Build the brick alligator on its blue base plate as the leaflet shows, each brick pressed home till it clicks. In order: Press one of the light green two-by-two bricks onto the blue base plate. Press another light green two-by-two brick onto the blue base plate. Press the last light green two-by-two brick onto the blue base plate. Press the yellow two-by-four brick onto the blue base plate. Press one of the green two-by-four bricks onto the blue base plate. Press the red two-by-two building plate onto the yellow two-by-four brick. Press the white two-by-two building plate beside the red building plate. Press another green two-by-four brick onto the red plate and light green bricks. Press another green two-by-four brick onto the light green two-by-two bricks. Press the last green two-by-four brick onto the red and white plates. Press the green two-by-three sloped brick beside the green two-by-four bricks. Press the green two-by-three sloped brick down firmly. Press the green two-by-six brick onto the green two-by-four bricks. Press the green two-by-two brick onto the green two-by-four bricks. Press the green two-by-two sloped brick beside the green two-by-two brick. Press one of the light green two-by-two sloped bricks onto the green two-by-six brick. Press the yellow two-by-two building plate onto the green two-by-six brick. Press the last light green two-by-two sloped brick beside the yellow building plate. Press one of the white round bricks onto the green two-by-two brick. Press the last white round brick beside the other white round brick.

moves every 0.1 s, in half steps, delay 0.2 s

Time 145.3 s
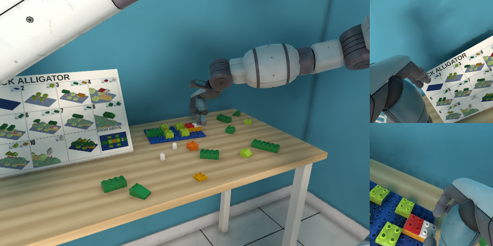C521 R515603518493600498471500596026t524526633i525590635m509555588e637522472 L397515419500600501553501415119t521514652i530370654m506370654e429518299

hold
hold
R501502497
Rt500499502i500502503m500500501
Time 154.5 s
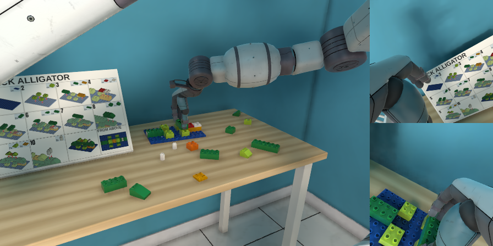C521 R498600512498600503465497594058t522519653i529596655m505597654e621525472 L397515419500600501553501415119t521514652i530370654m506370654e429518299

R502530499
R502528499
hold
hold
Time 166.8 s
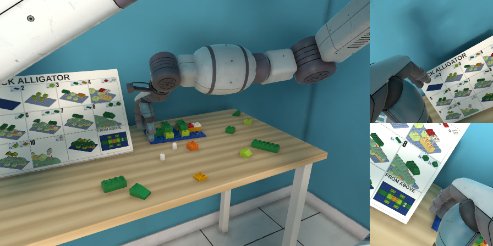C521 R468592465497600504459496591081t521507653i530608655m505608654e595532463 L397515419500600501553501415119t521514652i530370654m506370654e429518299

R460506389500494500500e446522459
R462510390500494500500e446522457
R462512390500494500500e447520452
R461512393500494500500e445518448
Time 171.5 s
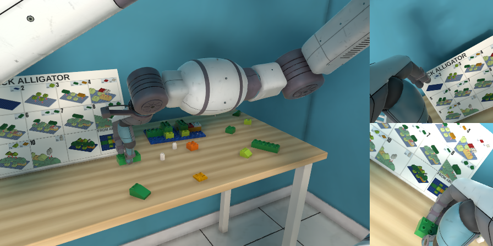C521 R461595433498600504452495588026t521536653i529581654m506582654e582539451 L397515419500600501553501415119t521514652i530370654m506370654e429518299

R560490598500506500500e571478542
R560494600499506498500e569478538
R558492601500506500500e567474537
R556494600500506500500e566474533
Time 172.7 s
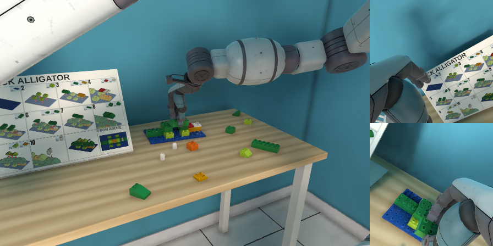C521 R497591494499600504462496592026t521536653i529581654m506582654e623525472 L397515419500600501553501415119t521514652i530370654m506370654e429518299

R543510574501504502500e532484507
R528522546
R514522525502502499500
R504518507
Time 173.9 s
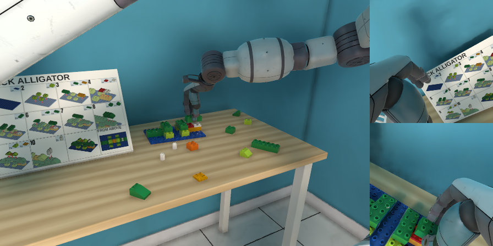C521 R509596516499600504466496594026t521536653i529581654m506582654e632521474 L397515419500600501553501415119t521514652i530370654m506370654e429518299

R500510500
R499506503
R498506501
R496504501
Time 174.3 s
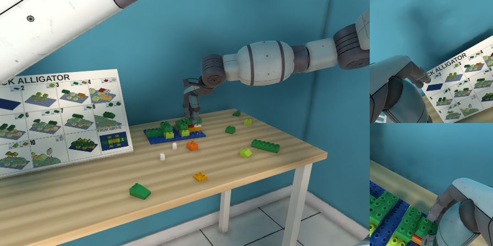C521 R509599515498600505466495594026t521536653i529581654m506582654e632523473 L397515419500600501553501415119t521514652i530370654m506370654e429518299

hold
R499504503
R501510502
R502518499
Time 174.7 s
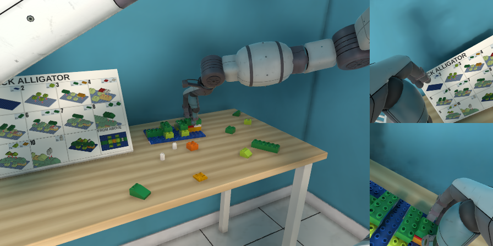C521 R508599515498600505466495594026t521535653i529581654m506582654e631523472 L397515419500600501553501415119t521514652i530370654m506370654e429518299

R502528499
R502538499
R502536499
hold
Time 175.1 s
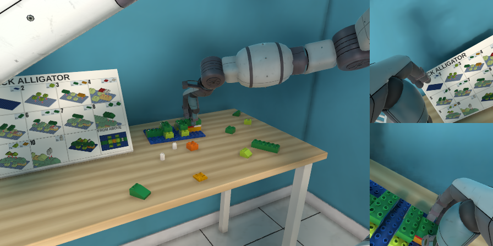C521 R508601516498600506466494594026t521535652i529581654m506581654e631523472 L397515418500600501553501415119t521514652i530370654m506370654e429518298

hold
hold
R502516499t503521494i500486496m500493498e501500504
R500502500500500500500t501507499i500495499m500498500e504496505
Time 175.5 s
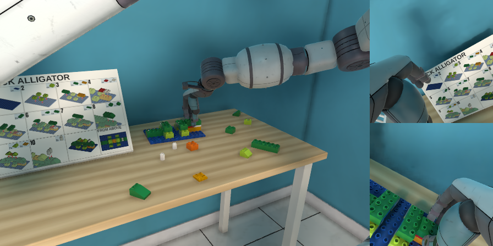C521 R508601516498600506466494594025t521536652i529581654m506581654e630524472 L397515418500600501553501415119t521514652i530370654m506370654e430518298

R500500500t500499500i500499500m500499500
Ri500501500m500500499
Rt500500499m500501500
R500500500t500500499i500501500m500501500
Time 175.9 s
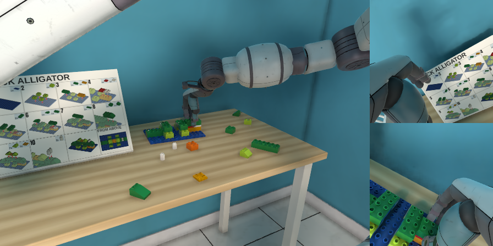C521 R508601516498600506466494594029t521533653i529582654m506582654e631524472 L397515419500600501553500415119t521514652i530370654m506370654e429518299

R500496500t500498500i500502500m500503500
R500490500t500493501i500507500m500507500
R499472496500496500500t501491501i500508500m500508500
R498460492500494500500
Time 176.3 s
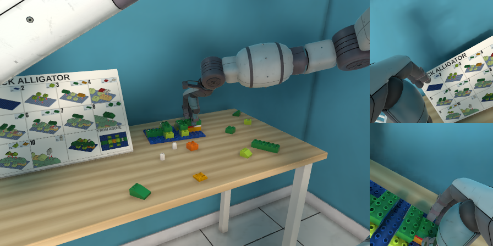C521 R508600515498600506466494594033t521532652i529585654m506585654e631523472 L397515419500600501553501415119t521514652i530370654m506370654e429518299

R498468492
hold
hold
Ri501500500
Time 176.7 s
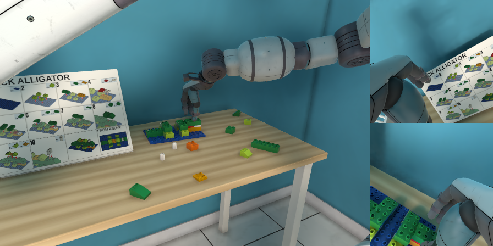C521 R508594515497600506464493593048t522524653i529592655m506592654e633521474 L397515419500600501553501415119t521514652i530370654m506370654e429518299

hold
hold
hold
R501504497
hold
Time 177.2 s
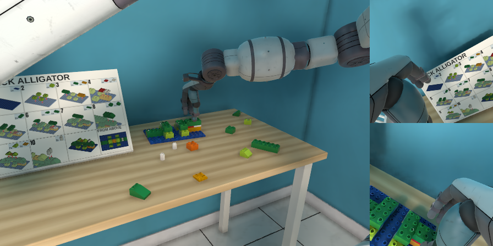C521 R508594515497600506464494593048t522524653i530592655m506592654e633521474 L397515419500600501553501415119t521514652i530370654m506370654e429518299

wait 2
Ri500501500
Rt500496501i499506501m500495498
Rt499485502i496517502m501477485
Rt500473501i494529500m501468465
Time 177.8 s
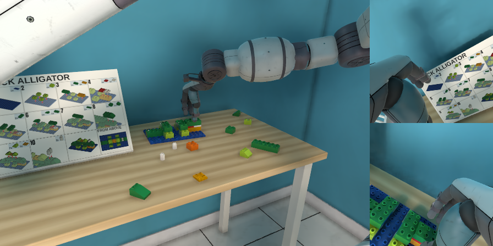C521 R508594514497600506464494593049t522523653i530592655m506592654e633521473 L397515419500600501553501415119t521514652i530370654m506370654e429518299

Rt500470498i493528497m502471448
Rt500478497m501485462
Ri497509498m501496478
Rt500496499m501500491
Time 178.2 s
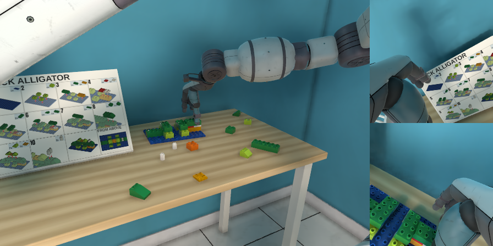C521 R508594514497600506464494593076t521494654i523624654m507555607e633521473 L397515419500600501553501415119t521514652i530370654m506370654e429518299

hold
R500496500500498500500t500505502i500498501
R498478494500496500500t500509501i500496501
R496460487500490500500t500511501i500493501e508476512
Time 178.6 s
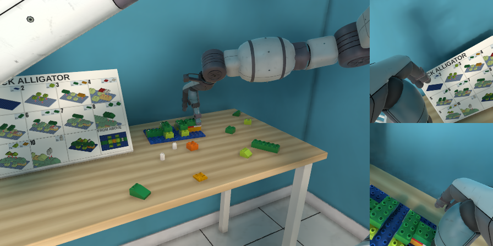C521 R508594514497600506463494593085t521487652i521629653m509554593e633521473 L397515419500600501553501415119t521514652i530370654m506370654e429518299

R487464466500478500500t500511500i500491501
R482480445500466500500i500490500
R478496432497460499500i500490500
R476494432498458501500t500502498i500490500
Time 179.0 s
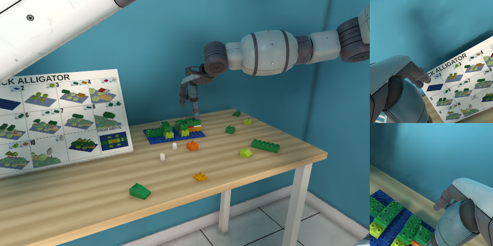C521 R506588510497600506453493588066t521501655i522619655m509555593e634518475 L397515419500600501553501415119t521514652i530370654m506370654e429517299

R474494435498458501500t500506500i500490500
R478500433498458501500t500509500i500490500e503484510
R476500434498460501500t500510500i500490500e497482511
R476500434500460500500t500511500i500490500
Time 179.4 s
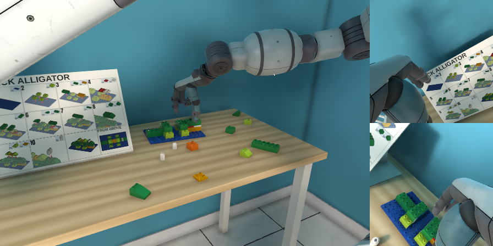C521 R501587495496600504430494571054t521506653i522605654m509554593e636516476 L397515419500600501553501415119t521514652i530370654m506370654e429518299

R476500432498458501500t500511500i500495500
R478500432497458499500t500510500i500495500
R476502434497458499500t500501500i500496500
R474502433498458501500t501509499i502486498m500500497
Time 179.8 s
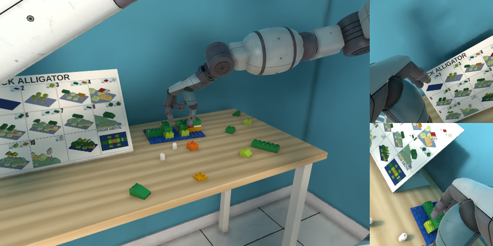C521 R496587481495600503412494547036t521519653i522596654m509554593e636513478 L397515419500600501553501415119t521514652i530370654m506370654e429518299

R476504432498460501500t500501500i500499500m499500500e473478515
R476502432498460501500t500502500i500499500m500500501
R476502434500458500500i499506501
R476504434499458498500
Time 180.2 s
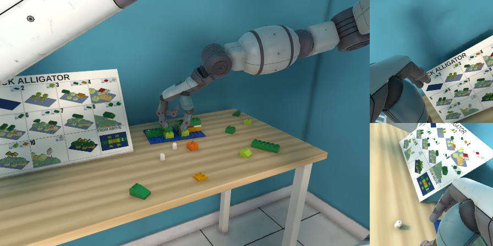C521 R492587467495600501402495520027t521525653i523588654m508554592e631510480 L397515419500600501553501415119t521514652i530370654m506370654e429518299

R474504435497458499500
R474504433497458499500
R476506434498460501500
R476506432500460500500
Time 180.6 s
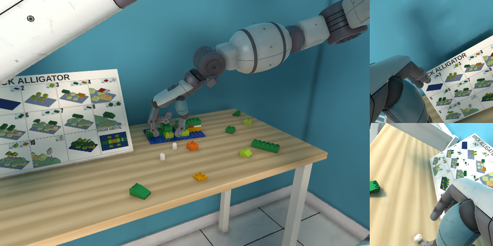C521 R487588455495600500400495494029t521524653i522592655m509554593e623505483 L397515419500600501553501415119t521514652i530370654m506370654e429518299

R476508432499460498500
R474508435499458498500e428474505
R474510435497458499500e429480500
R474510433499458498500e432492493
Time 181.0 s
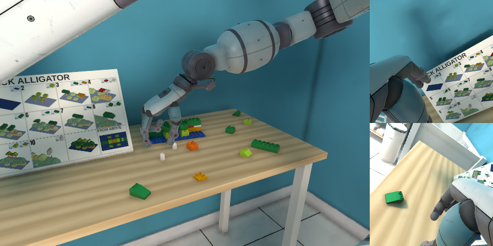C521 R482590439496600499408496462029t521524653i522592655m509554593e611501484 L397515419500600501553501415119t521514652i530370654m506370654e429518299

R476512432500460500500e434504486
R476512432500460500500
R476516434500460500500
R476518434499458498500
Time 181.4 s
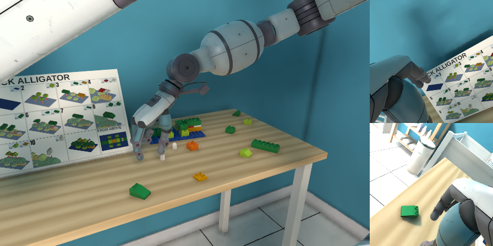C521 R477592426496600498423496437029t521524653i522592655m509554593e597499483 L397515419500600501553501415119t521514652i530370654m506370654e429518299

R478524438499458498500
R478528444500460500500
R485536461500470500500
R491534480500480500500e470522478
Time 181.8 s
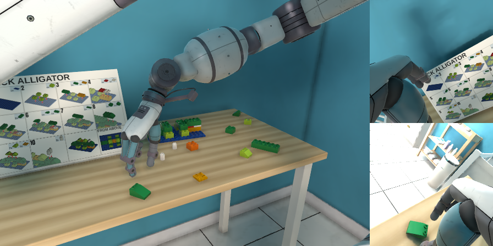C521 R473595414498600497442496419029t521524653i522592655m509554593e584504477 L397515419500600501553501415119t521514652i530370654m506370654e429518299

R498524494
R499510498
hold
hold
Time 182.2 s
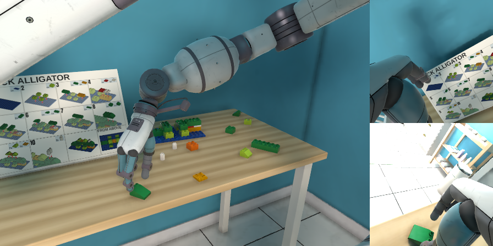C521 R470602408498600496455496411029t521524653i522592655m509554593e577509472 L397515419500600501553501415119t521514652i530370654m506370654e429518299

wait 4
R501500502
hold
hold
hold
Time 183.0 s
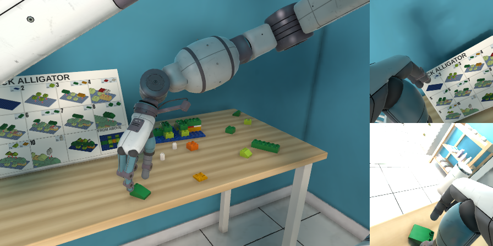C521 R471602408498600496455496411029t521524653i522592655m509554593e578509472 L397515419500600501553501415119t521514652i530370654m506370654e429518299

R504514499
R506526498
R506530498
R502524499
R500518500
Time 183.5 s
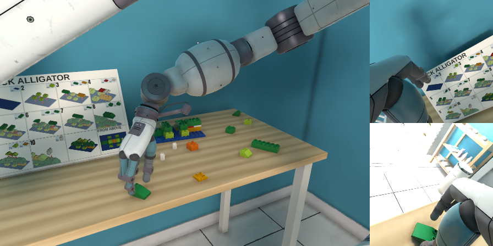C521 R471605408498600496455496411029t521524653i522592655m509554593e578511472 L397515419500600501553501415119t521514652i530370654m506370654e429518299

R500512500
hold
R500502500
hold
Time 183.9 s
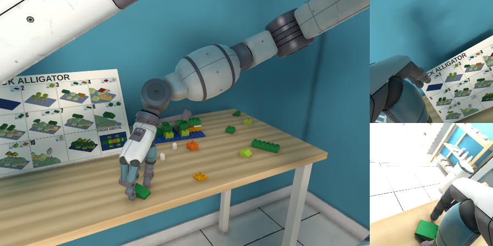C521 R471609408498600496455496411029t521524653i522592655m509554593e578513470 L397515419500600501553501415119t521514652i530370654m506370654e429518299

hold
Rt500502500i500498500
Rt500506500i500495500
Rt500509500i501492500
Rt500511500i501490500
Rt500510500i501489500
Rt500501500i500497500
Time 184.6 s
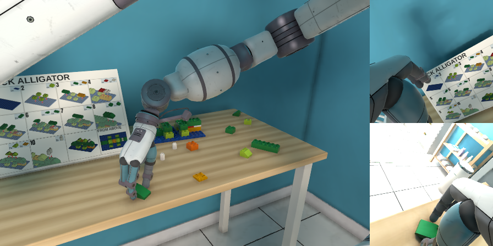C521 R471609408498600496455496411019t521531653i523586655m509554593e578514470 L397515419500600501553501415119t521514652i530370654m506370654e429518299

Rt501509497i502490497m500500497
Rt502519494i503481494m500499496
R500500500t503524492i504477492
R500492500m500500496
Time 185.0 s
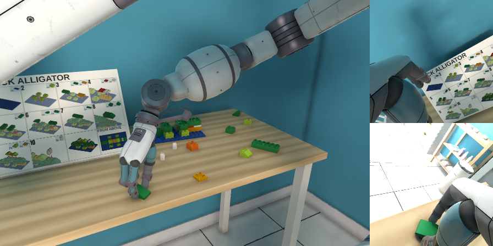C521 R471609408498600496455496411014t521534653i523582655m509555592e578514470 L397515419500600501553501415119t521514652i530370654m506370654e429518299

R500484500t503525492i504476492m500500496
R501468502500504500500m500500496e503474516
R501456508500512500500m500500496
R500454525500524500500
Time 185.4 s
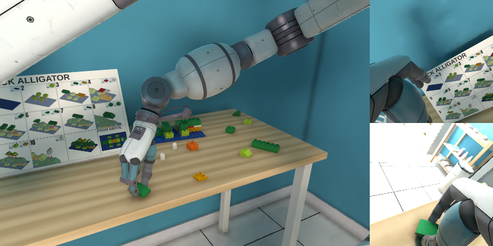C521 R471607408498600496455496411012t521535653i524581654m509554586e578513471 L397515419500600501553501415119t521514652i530370654m506370654e429518299

R502466539500534500500m500500496
R504474549500538500500
R502478552498538501500m500501497
R502484556498538501500e537472522
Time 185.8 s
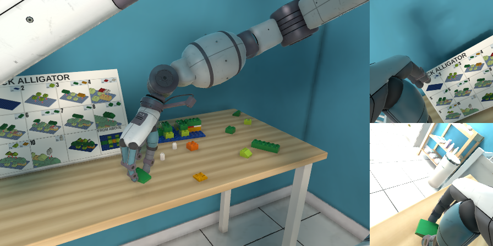C521 R472599414498600497439497421012t521535653i524581654m509554581e582506476 L397515419500600501553501415119t521514652i530370654m506370654e429518299

R502488556500538500500e534474520
R502488556501538502500e533478519
R503492556500540500500
R503492556500540500500
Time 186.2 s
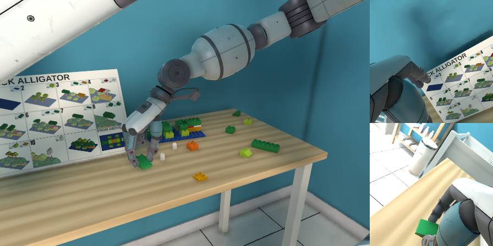C521 R472595425497600497420496440012t521536653i524581654m509555579e590500481 L397515419500600501553501415119t521514652i530370654m506370654e429518299

R502490556500538500500
R503494554500538500500
R502494556503538501500
R502496556503540501500
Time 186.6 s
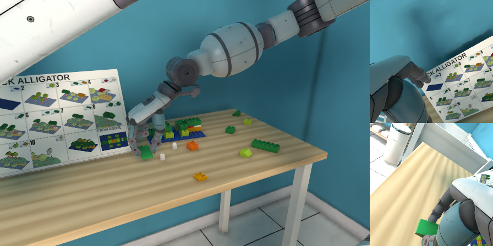C521 R472593437497600498407496465012t521536653i524581654m509555579e597500483 L397515419500600501553501415119t521514652i530370654m506370654e429518299

R502496556502540499500
R502496556500538500500
R502494556501538502500
R502498556503540501500e522526489
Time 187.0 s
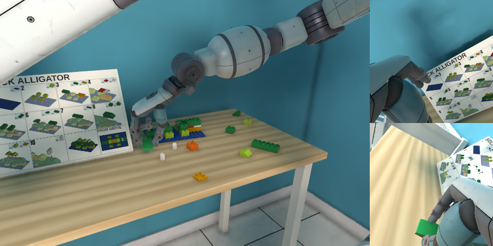C521 R473593447497600499401496489012t521536653i524581654m509555579e605506482 L397515419500600501553501415119t521514652i530370654m506370654e429518299

R501498554502540499500
R500496557502538499500
R502498556500538500500
R502500556500540500500t505525492i503476492m500501499
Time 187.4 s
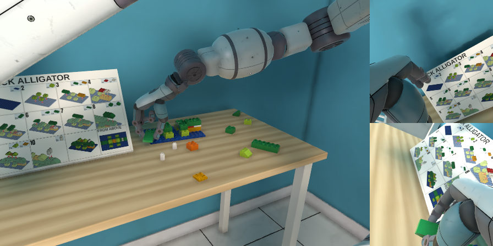C521 R473591461496600500402496520012t521536653i524581654m509555579e609510480 L397515419500600501553501415119t521514652i530370654m506370654e429518299

R502500556502540499500
R501500554502538499500
R501500554502538499500
R501500554502538499500e489514491
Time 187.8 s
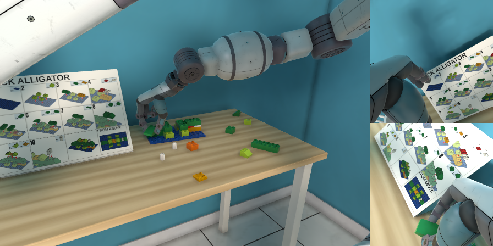C521 R473591471497600501410497543013t522535653i524581654m509556579e611516477 L397515419500600501553501415119t521514652i530370654m506370654e429518299

R501502554502540499500e485512492
R500500557502540499500e480510492
R502502556502538499500e478512490
R499502555502538499500e475510489
